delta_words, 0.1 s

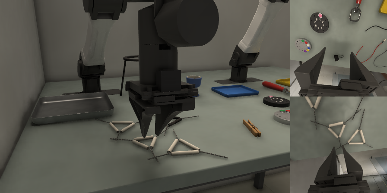R 8 175 372, 1 100 -10, 96 2 29, 22. L 482 114 620, -1 100 6, 95 -1 30, 75. Camera 223, 0 29 96, 100 1 0

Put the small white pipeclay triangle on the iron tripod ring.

R right 1 down 1 near 1 tipaway 0
